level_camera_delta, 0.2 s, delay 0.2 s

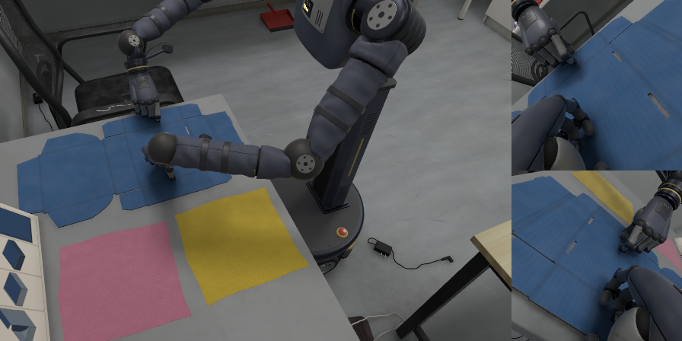R -265 830 886, 4 100 -9, 39 -10 -92, 23, tips 17 20 107, 17 73 108, 6 43 74, -10 40 66, -21 39 60. L -196 834 685, 0 100 1, 39 1 -92, 21, tips 16 -22 107, 17 -72 108, 6 -44 74, -10 -40 66, -21 -39 59. Base. Camera 1633, 4 77 64, 100 -6 0

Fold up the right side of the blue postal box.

R501492496500500500485t500507497i500500500m500500500r500500500l500500500 L501505500499500499504t500501499i498495503m500500500r500500500l500500500 B500500500
